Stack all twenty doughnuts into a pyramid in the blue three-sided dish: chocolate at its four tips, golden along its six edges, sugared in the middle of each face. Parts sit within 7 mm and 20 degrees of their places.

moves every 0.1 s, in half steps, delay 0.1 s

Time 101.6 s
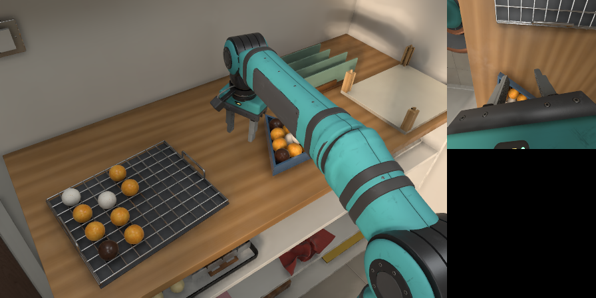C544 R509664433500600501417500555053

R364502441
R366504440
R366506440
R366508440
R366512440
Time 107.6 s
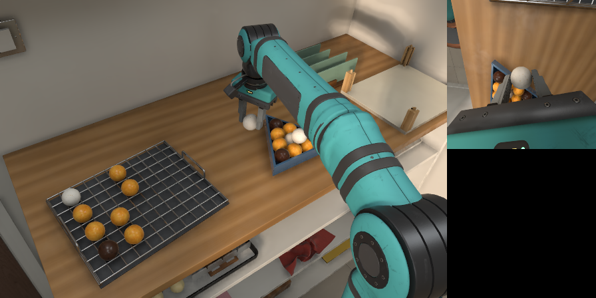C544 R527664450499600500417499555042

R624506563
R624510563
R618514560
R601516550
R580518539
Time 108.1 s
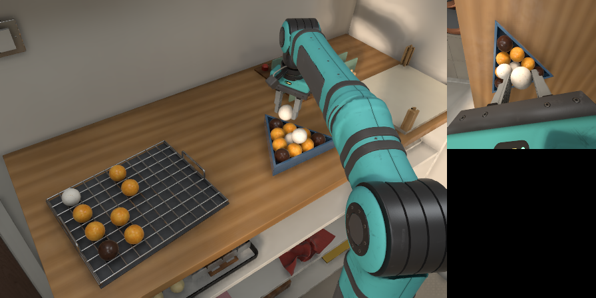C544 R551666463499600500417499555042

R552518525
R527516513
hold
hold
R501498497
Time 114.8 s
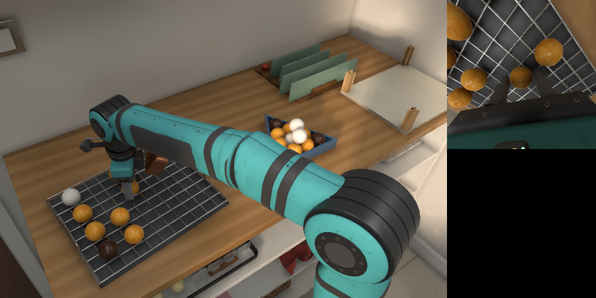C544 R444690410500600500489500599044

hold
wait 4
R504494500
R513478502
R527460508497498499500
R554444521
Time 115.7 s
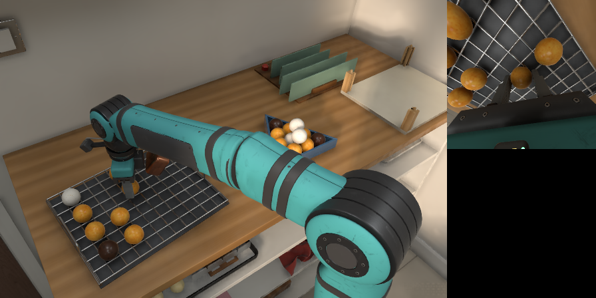C544 R445689411500600501489499599043

R583438533
R607442543
R619448546
R625456547
R628464550
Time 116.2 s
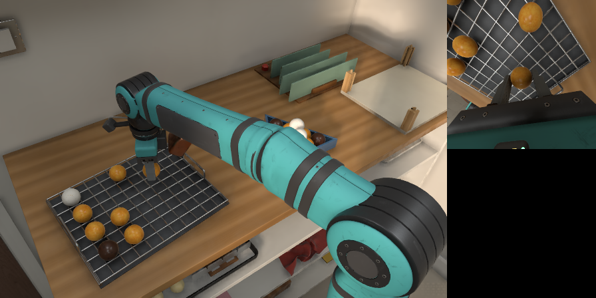C544 R463677418500600499488501599043

R628468550
R629472552
R629474552
R631476551
R631480551
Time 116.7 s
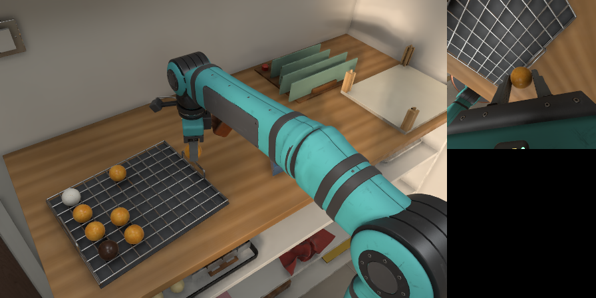C544 R489671429499600499488501599043

R631482551
R631482551
R631484551
R631486551
R631488551
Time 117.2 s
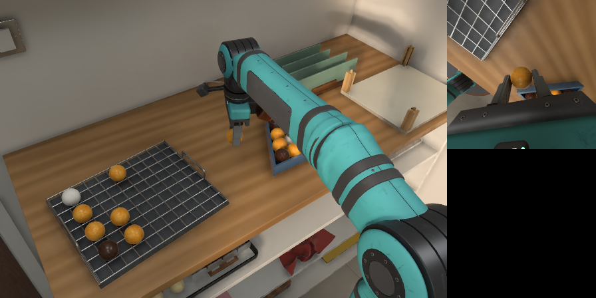C544 R516668439499600499488501599043

R630490553
R629490552
R632494552
R631496551
R631502551
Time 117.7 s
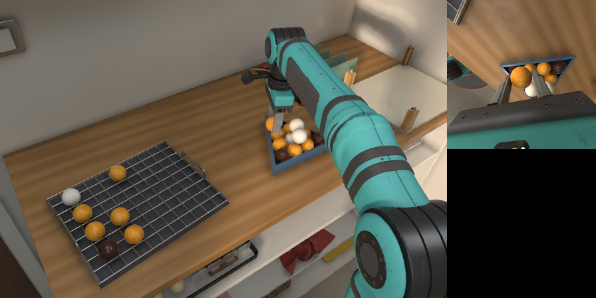C544 R543666450499600499488501599043

R624504550
R607510540
R583514533
R553514519
R531512511
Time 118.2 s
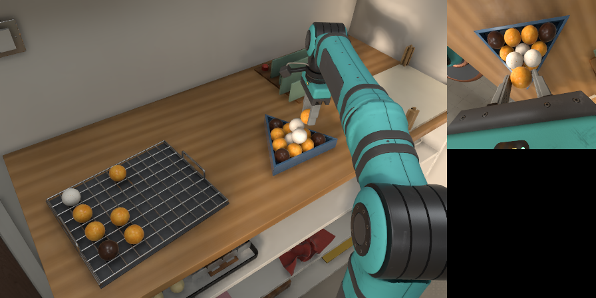C544 R566668460499600499488501599043

hold
R504502500
hold
hold
hold
R498502496
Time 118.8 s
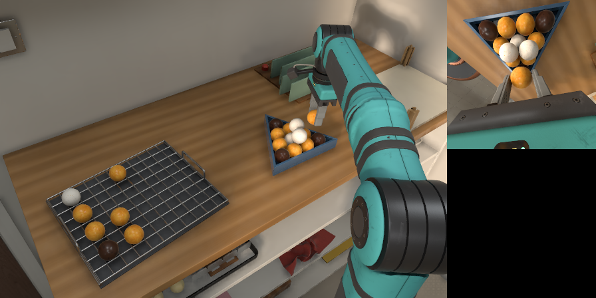C544 R568670461500600499488501599043

R498518496502502499500
R495536496
R497550495
R498552496
R498544496
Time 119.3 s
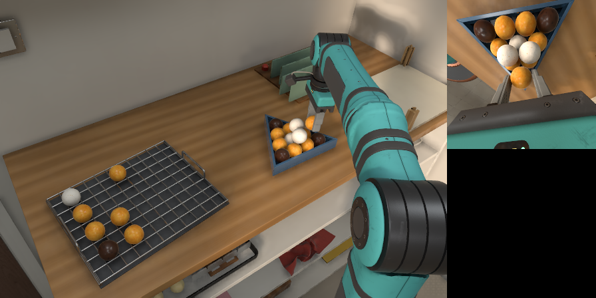C544 R568677460500600500489500599043

R499532498
R498518496
R499508498
hold
R501498497500500500510
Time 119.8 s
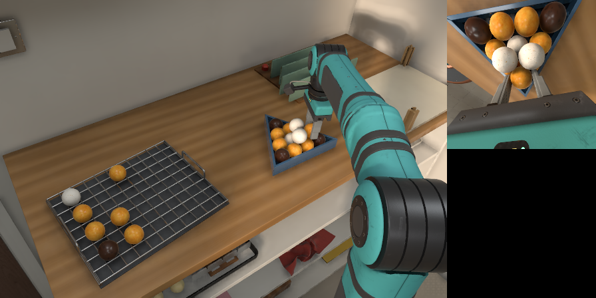C544 R568682461500600500489500599043

hold
hold
R498498496
hold
hold
hold
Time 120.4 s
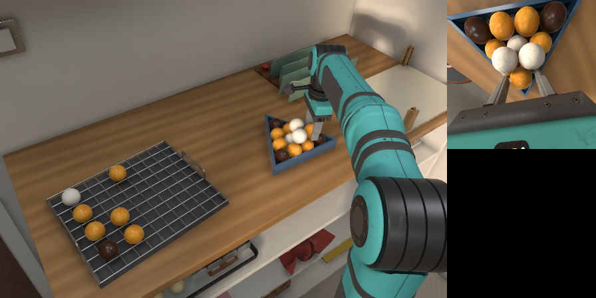C544 R568682460500600500489500599053

R499492498
R495472496503500501500
R485448492
R459422483
R432412475
R404418465
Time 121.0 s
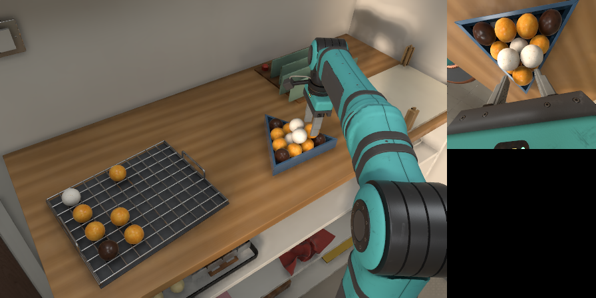C544 R564674459500600501489499599053

R389430457
R377448452
R371462448
R366472449
R364480448
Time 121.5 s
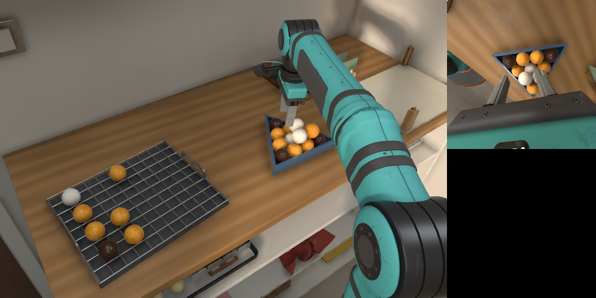C544 R540661450501600501489499599053

R365488449
R365492449
R364496448
R364500448
R364504448
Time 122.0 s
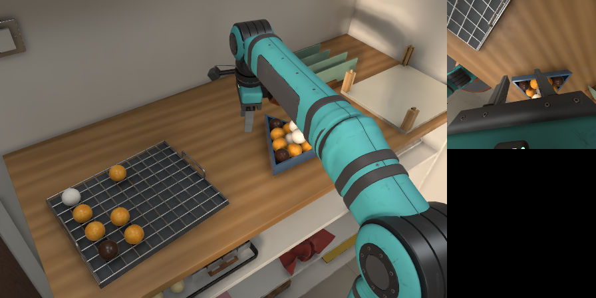C544 R512659440501600501489499599053

R365506447
R366508449
R366510449
R365512449
R365514449
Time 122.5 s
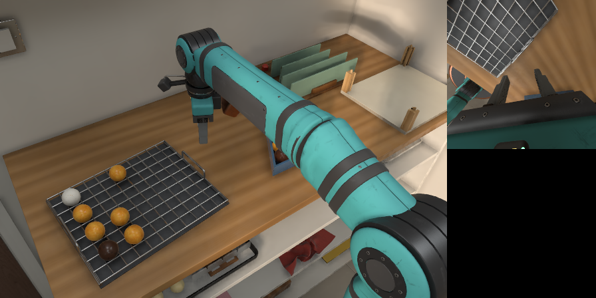C544 R484661430501600501489499599053

R365516449
R366520449
R365522449
R366522449
R366524449
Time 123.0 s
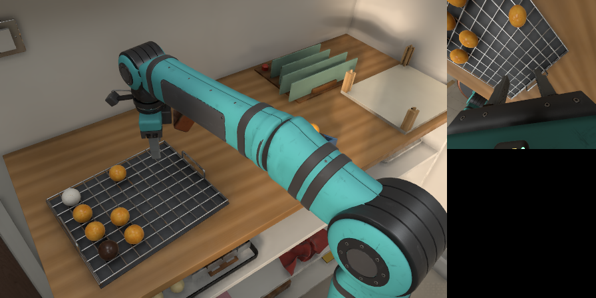C544 R456665419501600501489499599053

R367526450
R367530450
R368532452
R370536451
R376538455
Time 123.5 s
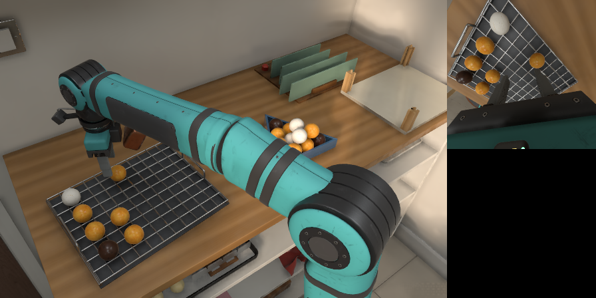C544 R428670409501600501489499599053

R393538460
R416534470
R446528479
R471518488
R490510494
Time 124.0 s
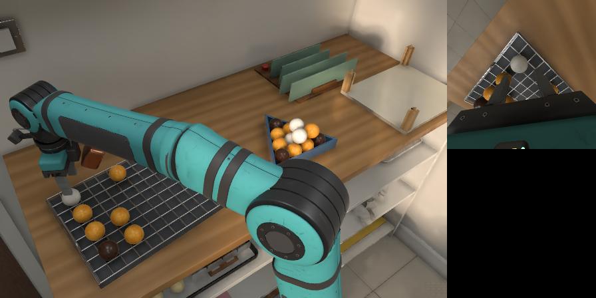C544 R409678402501600501489499599053

hold
hold
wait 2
R503502501
R504522500498500501500
R505542502
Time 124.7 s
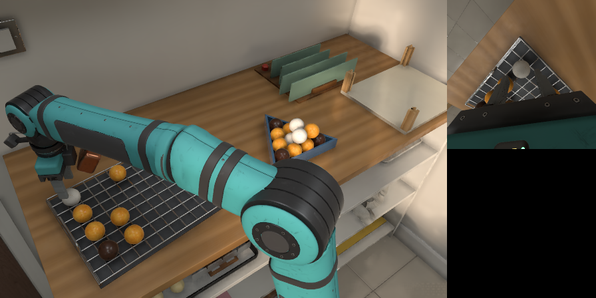C544 R408679402500600501489499599053

R504554500
R504550500498500501500
R504536498
R504522498
hold
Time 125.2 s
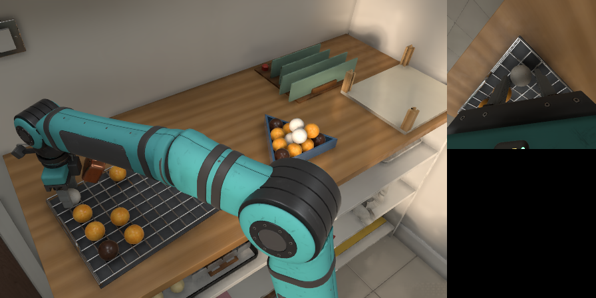C544 R409689402500600500489500599053

R502502499500500500489
hold
hold
hold
hold
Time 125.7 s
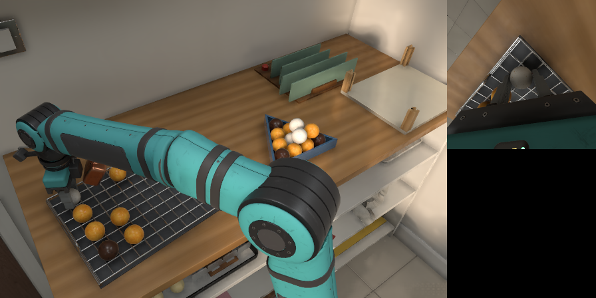C544 R409690402500600499489501599043

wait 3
R504492500
R514478504
R529460512
R561444525
R589438536
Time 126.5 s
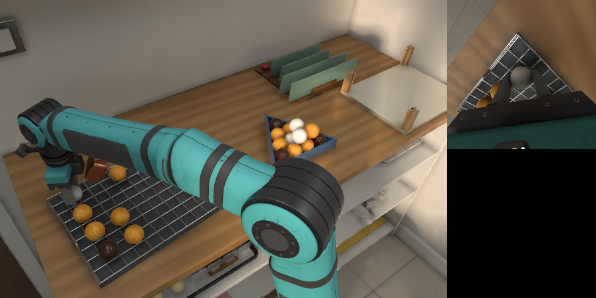C544 R412686404500600500489500599042

R614442544
R624450550
R629458552502500499500
R632464552
R633468554
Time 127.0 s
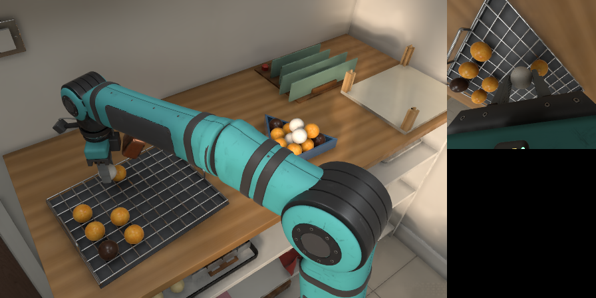C544 R437676414499600500489500599042

R633472554
R633476554
R633478554
R635478553
R635480553
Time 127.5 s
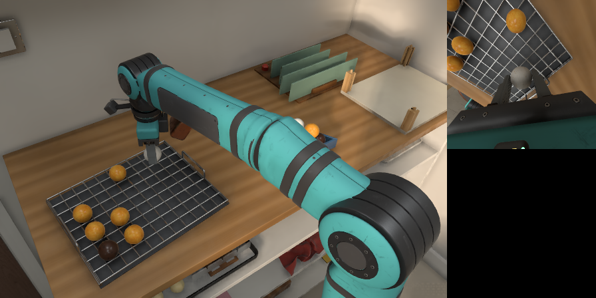C544 R464671425499600500489500599042

R635480553
R635484553
R635486555
R635486555
R634488556
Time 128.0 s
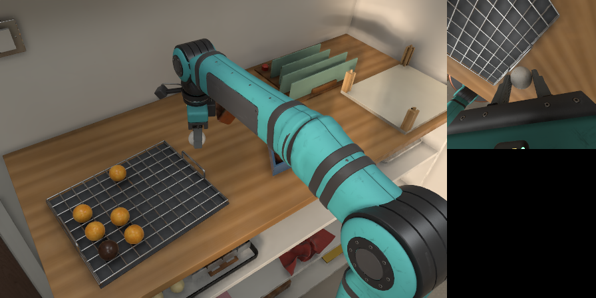C544 R492668437499600500489500599042

R633490554
R633492554
R635492553
R635494555
R635496555
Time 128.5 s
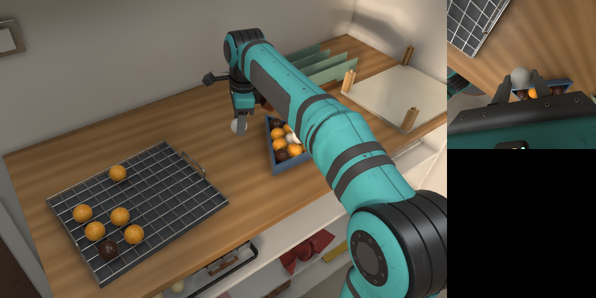C544 R519666448499600500489500599042

R633500554
R629504552
R612510545
R589512536
R558514524
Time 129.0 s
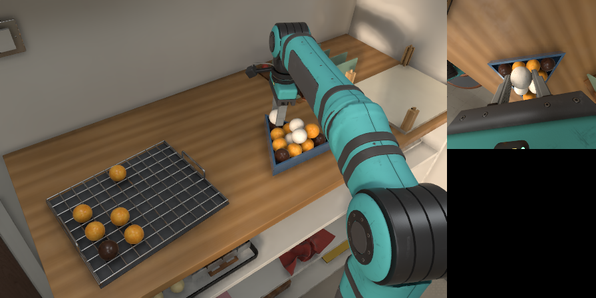C544 R544667458499600500489500599042

R532512513
R514508504
hold
hold
hold
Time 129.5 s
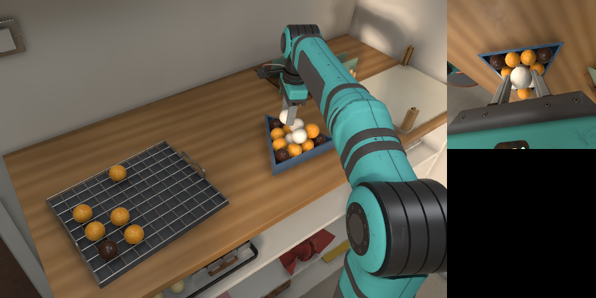C544 R549669460500600500489500599042

R499498498
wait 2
R499502498
R498518496
R498538496
R497552495
R498554496
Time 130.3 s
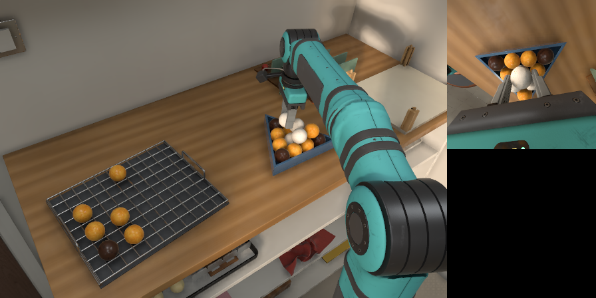C544 R548675460500600500489500599042

R498544496
R498532496
R499518498
hold
hold
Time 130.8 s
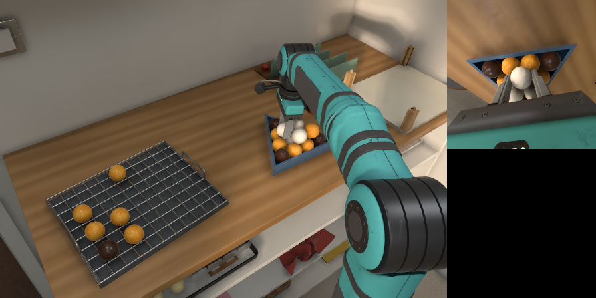C544 R548682460500600500489500599042

R500498496500498500511
hold
hold
R499498498
hold
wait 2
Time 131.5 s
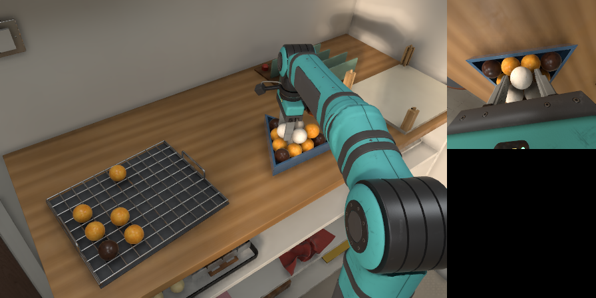C544 R548682460500600500488500599053

R498494496
R485480492
R466464486502494499500
R431456476502486499500
R400456465500478500500
R376464457500474500500
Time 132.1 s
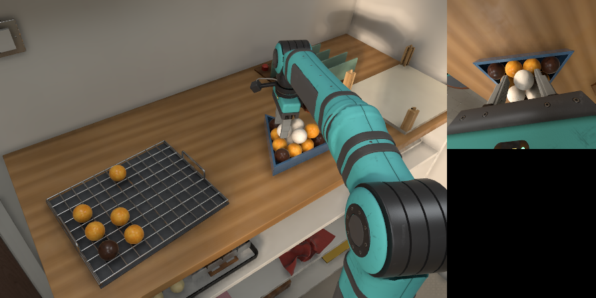C544 R544678458500600500485500599053

R365472454500472500500
R360480454501470502500
R359484452499470503500
R359488452499468503500
R359490452498468501500
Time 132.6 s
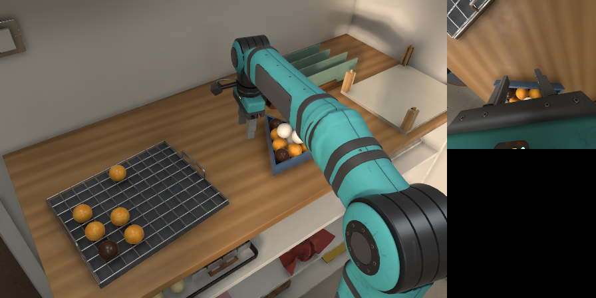C544 R513672449500600501464500593053

R359494452500468500500
R359496452501470502500
R359498452499470503500
R359500452499470503500
R359504452498470501500
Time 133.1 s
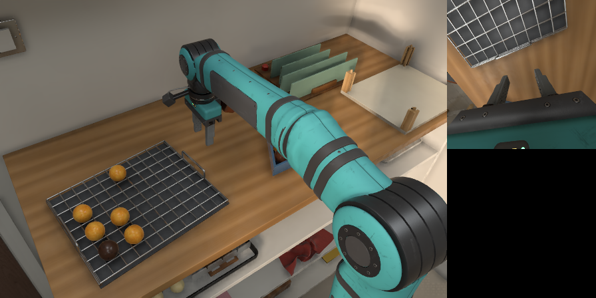C544 R484671439501600501444500583053

R359506452499470503500
R359508452499470503500
R360512454499470503500
R360514454501470502500
R366518456501470502500
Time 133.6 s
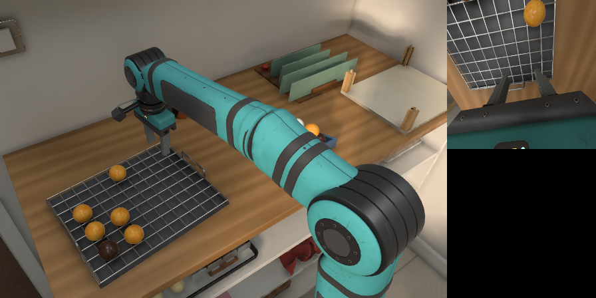C544 R455673430500600500427500569053

R384520460499474503500
R409524469498478501500
R441522479
R468518490
R488510495499498503500
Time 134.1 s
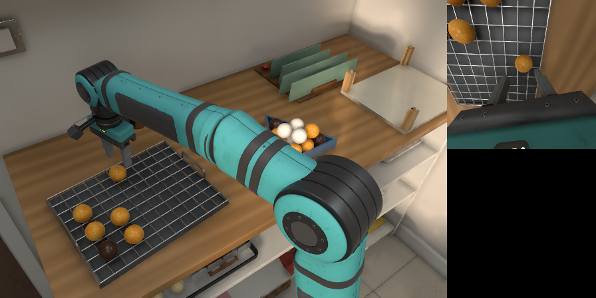C544 R434678423501600500417500556053

hold
hold
hold
hold
R502502499
R503520501502498499500
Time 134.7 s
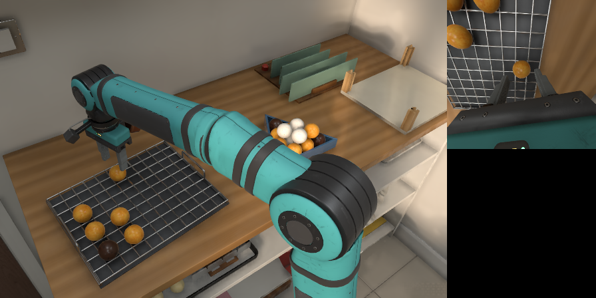C544 R433679423500600500417500556053

R503540501
R503552501
R504552500
R504538500
R504522500
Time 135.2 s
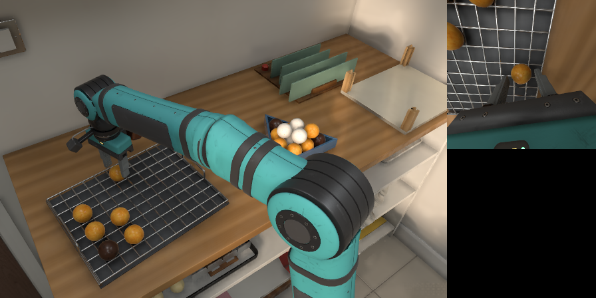C544 R433688423500600500416500555053

R502508499
R502502499500500500489
hold
hold
hold
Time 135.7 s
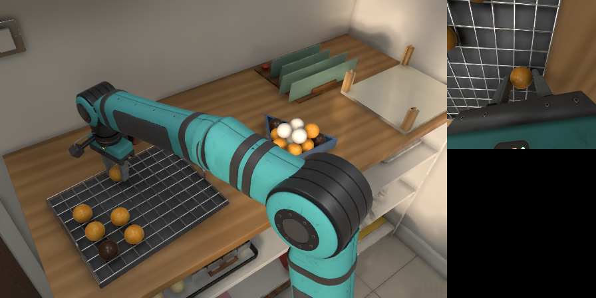C544 R433690423500600500416500555043

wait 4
R504492500
R515478503
R533460507
R568446514
R599440520
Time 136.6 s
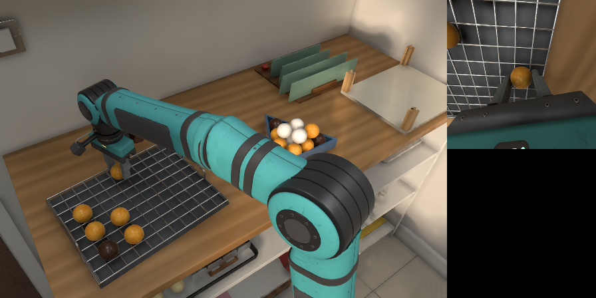C544 R436687424500600500416500555042

R624444525
R635450528
R638458529
R640462530
R640466530
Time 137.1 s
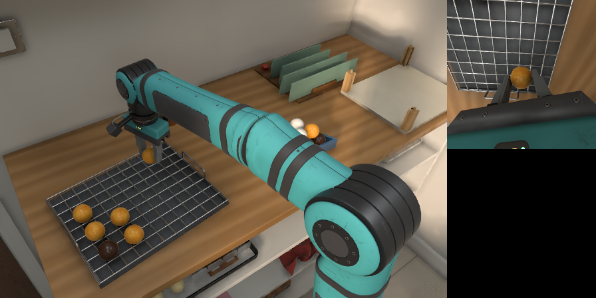C544 R461676429500600500416500555042

R643470531
R643472531
R643474531
R643476531
R643480531
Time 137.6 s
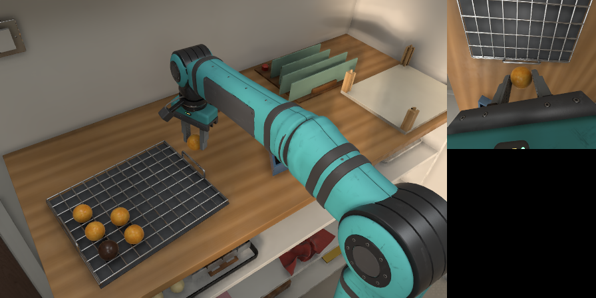C544 R491670436499600500416499555042

R643482531
R645482530
R645484530
R645488530499500498500
R643492531
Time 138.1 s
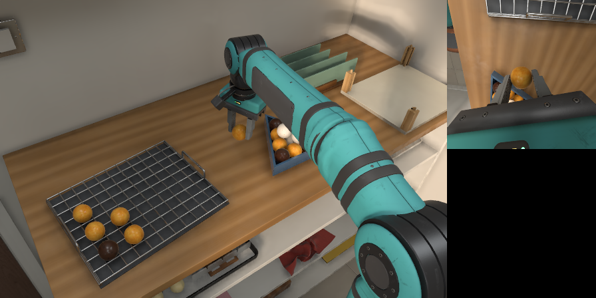C544 R520667442499600500416499555042

R638496529
R621502527
R599508520
R564512514
R537512505
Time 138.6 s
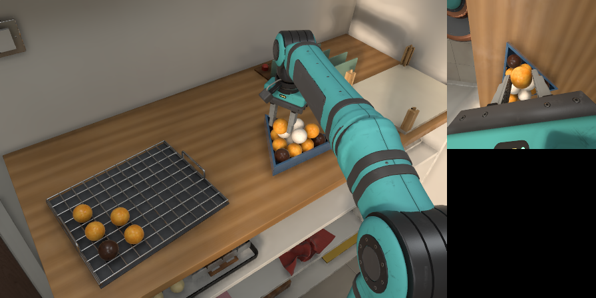C544 R546668448499600499417500555042

R514508501
hold
hold
hold
hold
R499502498
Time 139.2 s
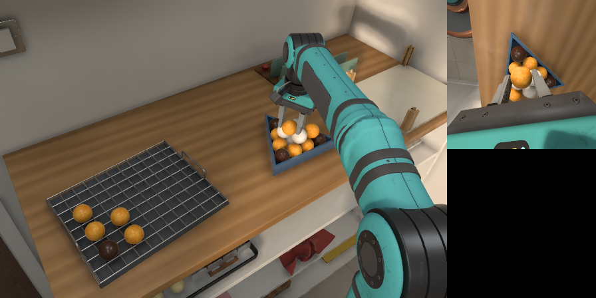C544 R549669449500600500416500555042

R498518496
R498538496
R498552496
R499554498
R499546498
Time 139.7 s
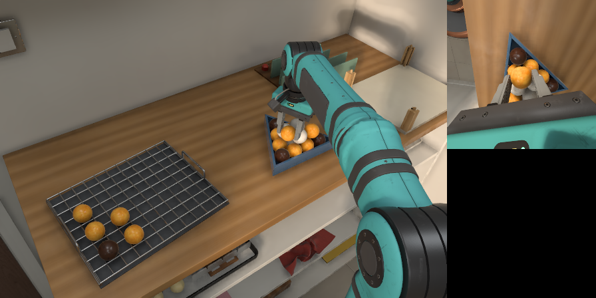C544 R549677449500600500416500555042

R501532497
R500518496
R500508496
R499502498
R499500498502500499510
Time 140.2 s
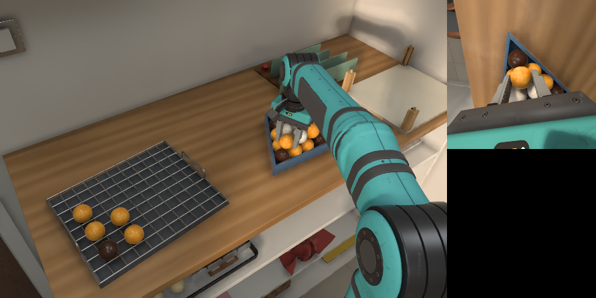C544 R549682449500600500416500555042

hold
hold
hold
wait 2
R498492496
R494476492501500502500
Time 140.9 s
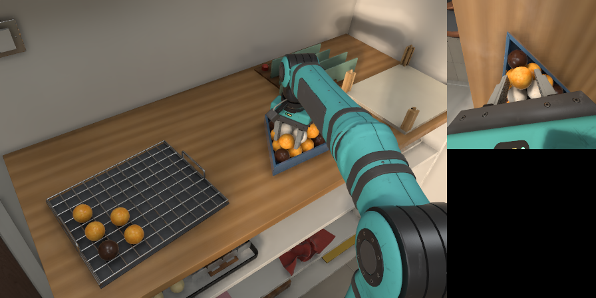C544 R549682449500600500416500555052

R483458484501498502500
R459442465501494502500
R433438447500490500500
R411444430500486500500
R398456423498482501500
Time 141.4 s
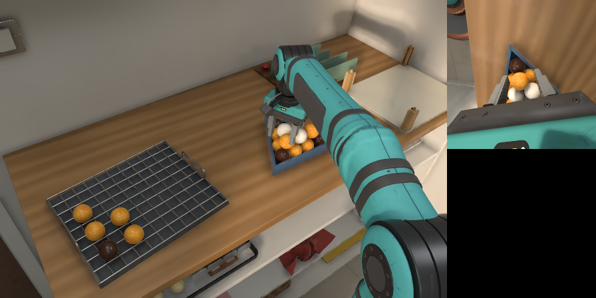C544 R539672441500600501414500551052

R392470417498480501500
R392480415498480501500
R391486413500482500500
R390490411499482503500
R389494414499482503500
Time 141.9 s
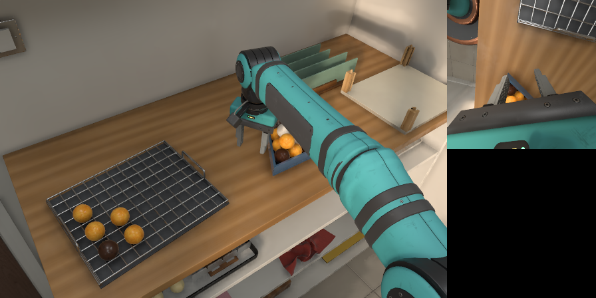C544 R517667424501600500408500539052

R391498413499480503500
R389504414498480501500
R391506413498480501500
R389508414499482503500
R389508414499482503500
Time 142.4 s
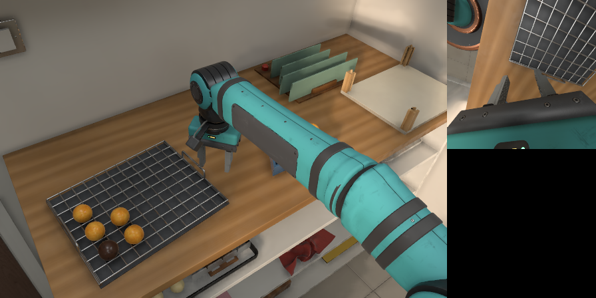C544 R494668407500600500403500526052

R389510414499482503500
R391514413498480501500
R391518413498480501500
R391522413498480501500
R392524415499482503500
